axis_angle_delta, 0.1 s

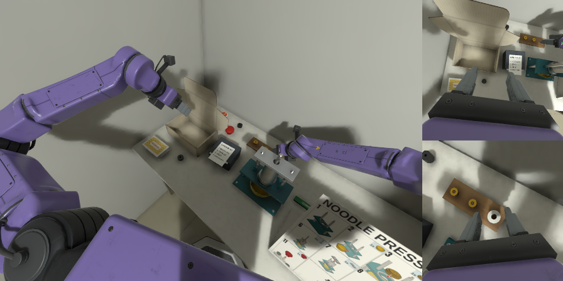R 633 -150 59, 48 15 -87, 30 -95 0, 52. L 500 276 323, 46 -20 -87, -39 -92 0, 64. Base. Camera 121 25 694, 58 20 -79, 33 -94 0

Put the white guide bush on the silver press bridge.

right position: 0.4 0.1 -1.6; rotation: -0.15 -0.89 -0.44 0.1
left position: 0.0 0.0 0.0
base: 0.0 0.0 0.0
